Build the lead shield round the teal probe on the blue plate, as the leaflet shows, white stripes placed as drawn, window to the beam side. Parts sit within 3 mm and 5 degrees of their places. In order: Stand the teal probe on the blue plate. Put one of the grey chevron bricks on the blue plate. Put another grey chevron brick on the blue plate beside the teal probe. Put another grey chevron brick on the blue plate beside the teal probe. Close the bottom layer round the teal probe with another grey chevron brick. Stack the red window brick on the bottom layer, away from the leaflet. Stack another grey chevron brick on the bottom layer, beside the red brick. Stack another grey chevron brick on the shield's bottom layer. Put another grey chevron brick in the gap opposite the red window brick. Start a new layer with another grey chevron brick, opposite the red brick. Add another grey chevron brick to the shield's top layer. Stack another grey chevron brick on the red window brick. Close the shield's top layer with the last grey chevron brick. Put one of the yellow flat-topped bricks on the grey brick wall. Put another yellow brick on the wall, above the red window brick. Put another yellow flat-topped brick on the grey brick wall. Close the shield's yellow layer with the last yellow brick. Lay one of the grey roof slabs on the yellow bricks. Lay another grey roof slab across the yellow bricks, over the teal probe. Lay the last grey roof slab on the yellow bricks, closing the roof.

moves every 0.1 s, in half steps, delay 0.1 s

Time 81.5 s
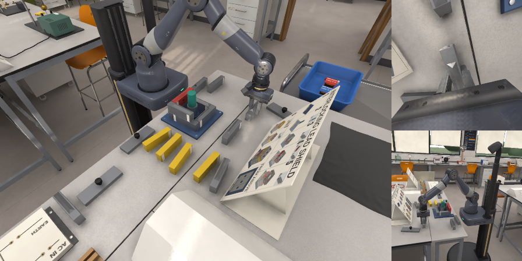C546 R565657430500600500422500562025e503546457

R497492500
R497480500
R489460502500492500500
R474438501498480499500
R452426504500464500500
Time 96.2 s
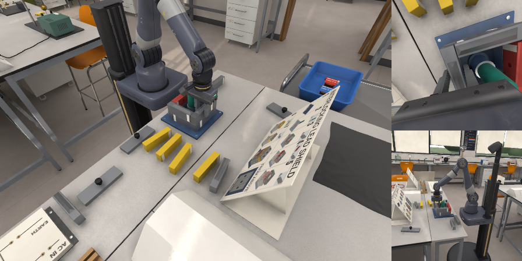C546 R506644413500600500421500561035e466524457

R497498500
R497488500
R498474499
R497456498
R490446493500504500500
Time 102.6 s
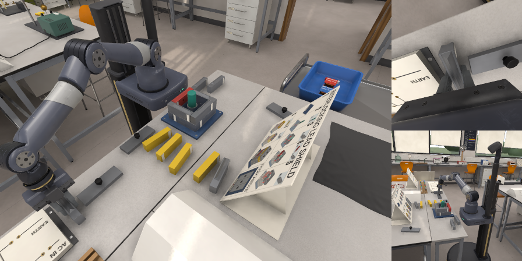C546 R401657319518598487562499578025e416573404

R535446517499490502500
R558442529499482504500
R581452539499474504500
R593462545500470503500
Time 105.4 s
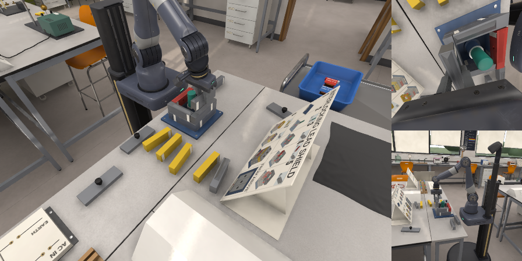C546 R509627417513598517422500563025e459521462

R506498515501496498500
R501496506
hold
hold
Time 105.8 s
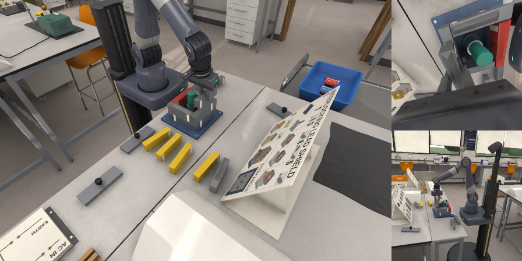C546 R510628419513598518421500561025e459521463

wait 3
R496492499
hold
R496492499
hold
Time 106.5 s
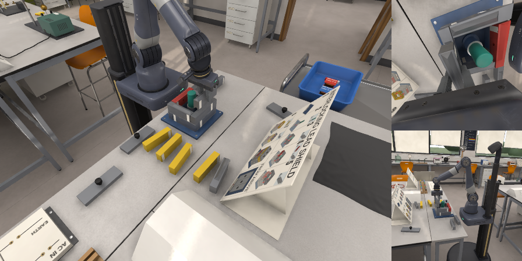C546 R510628419513598518421500561025e459521463

hold
R499494502
R499500502
R499508502
R499514502
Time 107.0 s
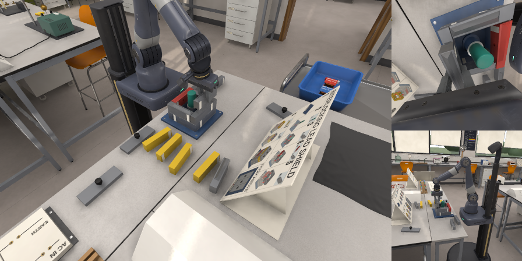C546 R510630419513598517421500562025e460522462

R499514502
R499508502
R497502500
hold
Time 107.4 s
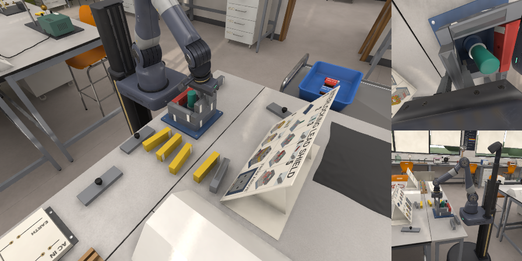C546 R510634419514598517421500561025e462523460

R497494500
hold
hold
R497492500
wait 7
R497498500500500500515
hold
hold
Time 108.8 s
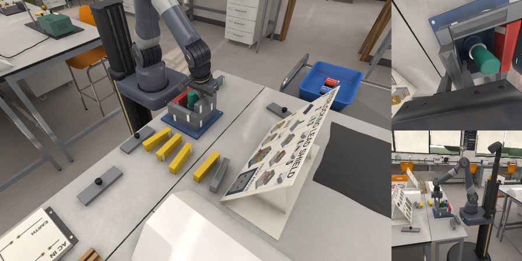C546 R510634419514598517421500561031e461522460

R499500502
R499498502
R499486502
R500472500
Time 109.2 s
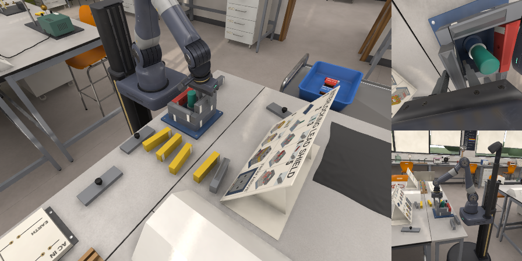C546 R510633419513598518421500561040e461522461

R502454497
R508444489499498502500
R527460468498496503500
R551484443496496502500
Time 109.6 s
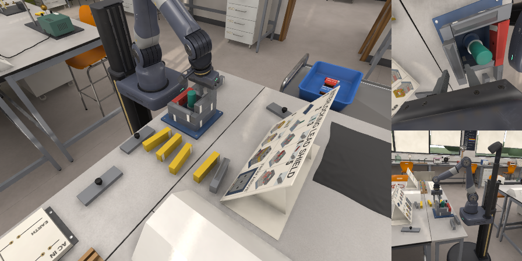C546 R512623417513598517420500561040e460522462

R565508421493494502500
R567520405492492504500
R556530392491492506500
R542536384489492504500
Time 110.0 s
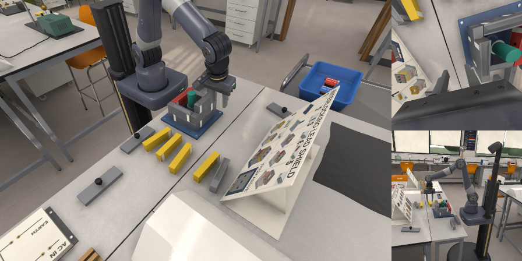C546 R525625399509599513417500556040e473531447

R525538381489492504500
R509538379489492504500
R490538377489492504500
R475534384492492504500
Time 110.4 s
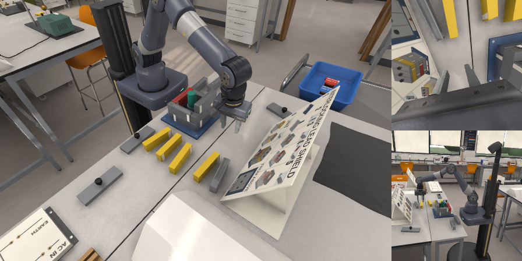C546 R530633375504600507415500552040e480542434

R464528395492492504500
R457526410492494504500
R462522434493496502500
R474518455
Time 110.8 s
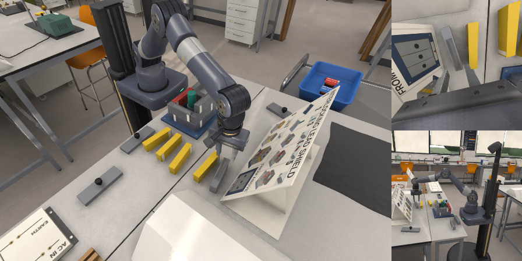C546 R522640350500600502412500547040e480557418

R487512478497498500500
hold
R499500502
hold
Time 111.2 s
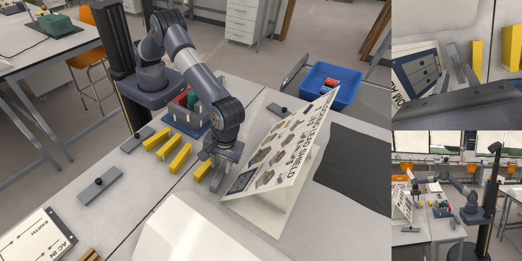C546 R519643346500600500411500546040e480559417

hold
hold
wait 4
R498506503
R498516503
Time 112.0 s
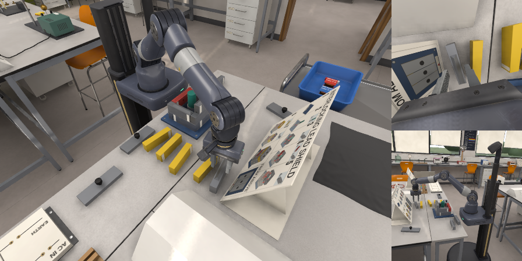C546 R519644346500600500411500546040e480559417

R498532503
R498542503
R499546502
R499538502
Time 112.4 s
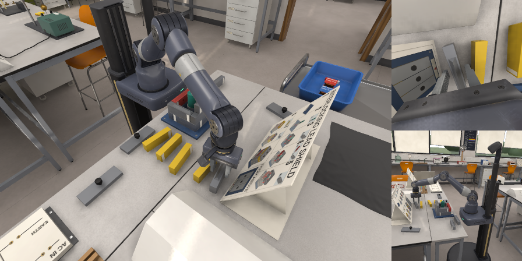C546 R519652346500600500411500546040e481562415

R498528503
R499516502
hold
hold
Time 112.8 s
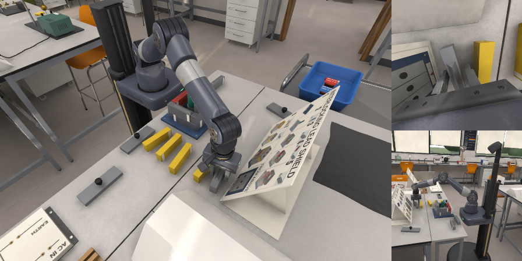C546 R519657346500600500411500546040e481564414

hold
R499498502500500500460
hold
hold
hold
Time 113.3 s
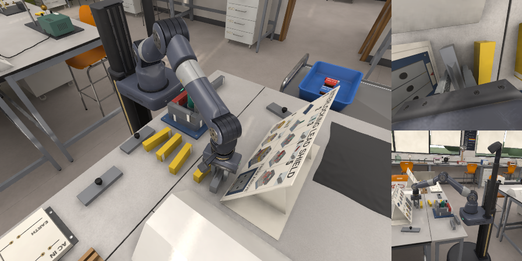C546 R519657346500600500411500546025e481564414

hold
hold
R498492503
R498480503
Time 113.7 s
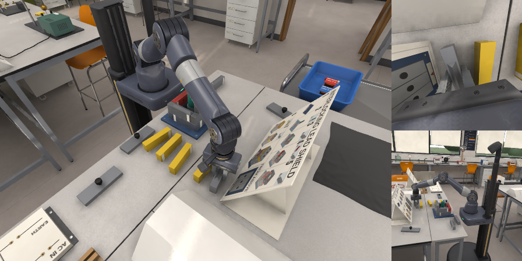C546 R519657346500600500411500546025e481563414

R496456505500498500500
R496424509498494499500
R486402529498482499500
R473412555500466500500
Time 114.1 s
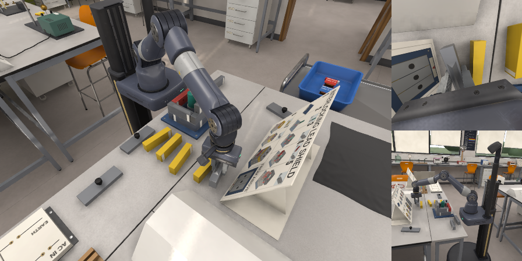C546 R518645349500600500408500540025e479555419

R463430575500454500500
R457444583500450500500
R456446585502448501500
R458444586502446501500
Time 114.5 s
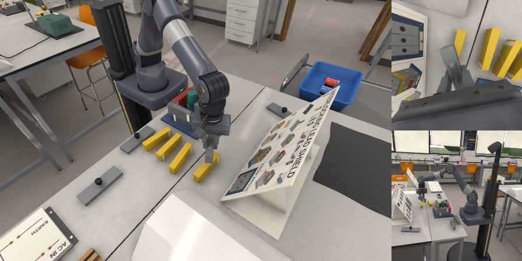C546 R509633367500600500400500502025e471538434

R459444584500448500500
R456442585501448498500
R457444583503448500500
R458448586502446501500
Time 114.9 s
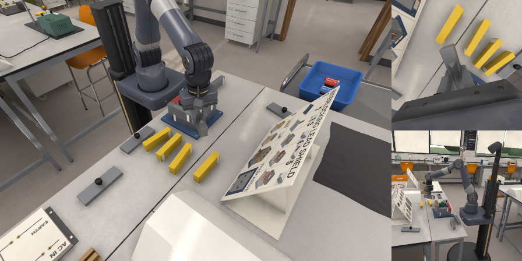C546 R500622386500600500407500462025e462525451

R458460586500448500500
R456474585500448500500
R461484575502452501500
R470492560502462501500
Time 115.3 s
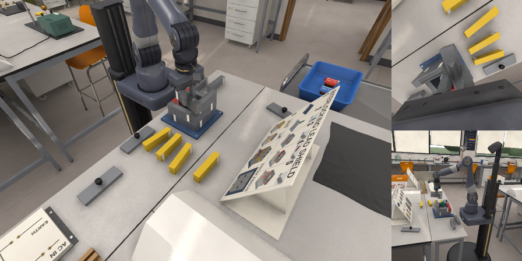C546 R491618404500600500429500430025e452519468

R479500542500474500500
R488502523500486500500
R494500511
R498494503500498500500
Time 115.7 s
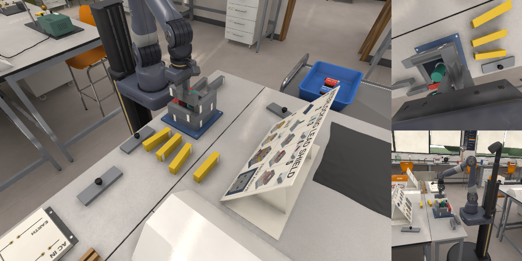C546 R488619410500600500439500421025e450518472

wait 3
R500492500
hold
R501494498
hold
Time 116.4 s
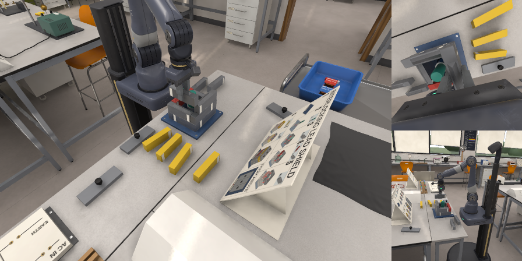C546 R489619410500600500439500421025e450518472

hold
hold
R497496500
R499506502
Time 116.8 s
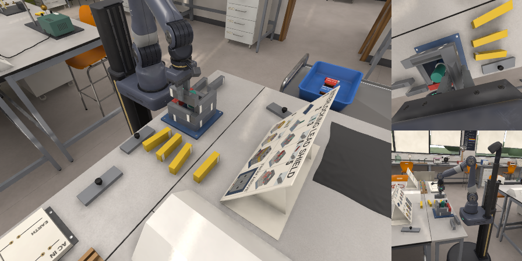C546 R489620410500600500439500421025e450519472

R500518503
R500528503
R499532504
R499532504
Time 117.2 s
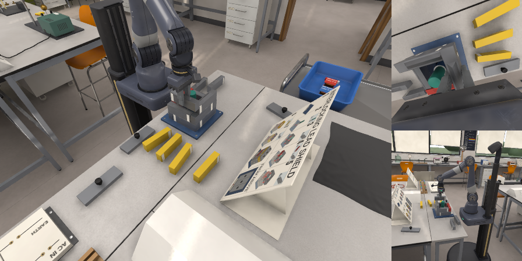C546 R489628410500600499439500421025e452519468

R498528506
R498518506
R498508506
R499500502
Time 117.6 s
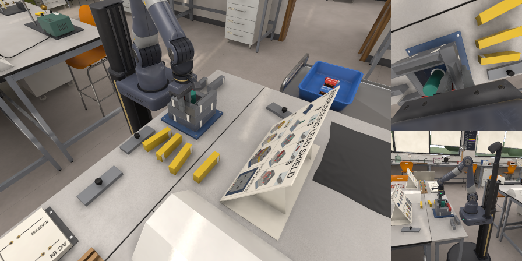C546 R489634411500600499439500421025e454520465

hold
hold
R499492502
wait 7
R499500502500500500515
hold
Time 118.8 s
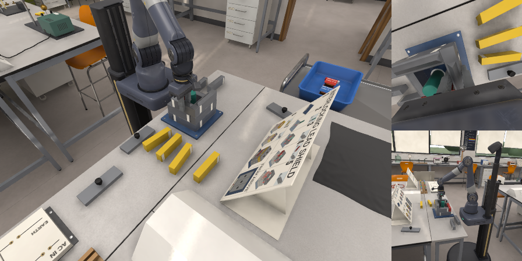C546 R489634411500600499439500421025e454520465

hold
hold
R498496499
R498486499
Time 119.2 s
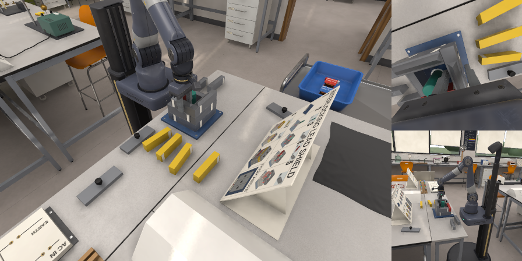C546 R489634411500600499439500421040e454520465

R500468500
R500440503500502500500
R502422511500508500500
R505434534500522500500
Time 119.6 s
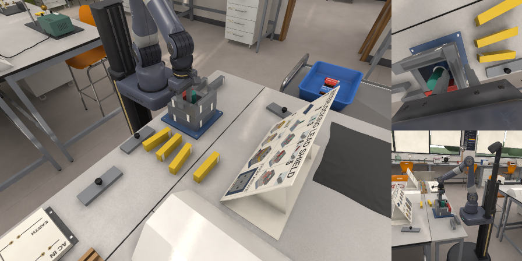C546 R489624411500600499438500422040e450518473

R510462560500536500500
R516492585500552500500
R520518600500564500500
R519536604501568498500
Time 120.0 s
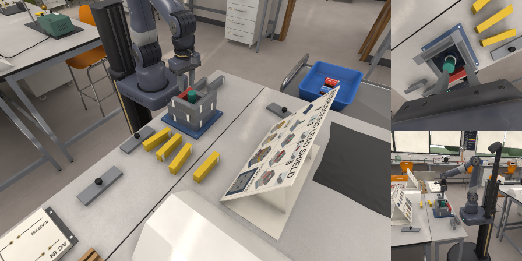C546 R492618426500600499416499446040e443518483

R518546609501568498500
R517548603503566500500
R519550604503566500500
R520552606501568498500
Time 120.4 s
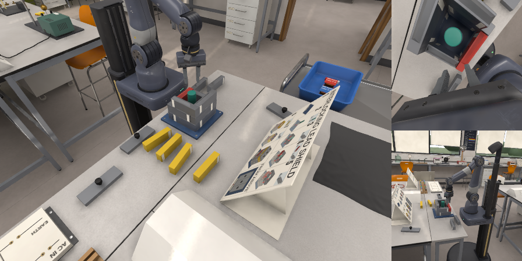C546 R496626447500600499401500488040e440518486

R518548602501566498500
R516542595501562498500
R515538586501556498500
R512532564501540498500
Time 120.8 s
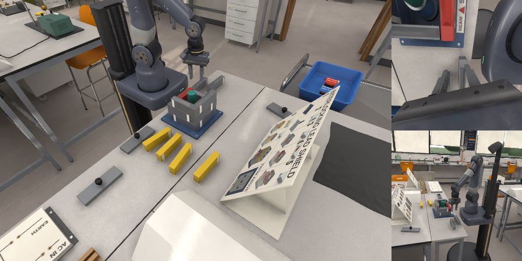C546 R501638472500600499409500541040e445518483

R507528543503528500500
R504518521503514500500
R502508507
hold
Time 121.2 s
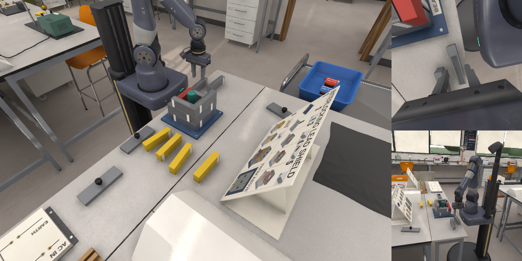C546 R503643480500600500418500557040e451518483

R500500500500500500500
hold
hold
R498508499
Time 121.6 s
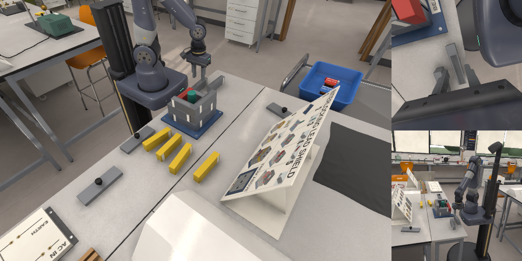C546 R503643480500600500418500557040e451518483

R500518500
R502532501
R500544503
R500546503
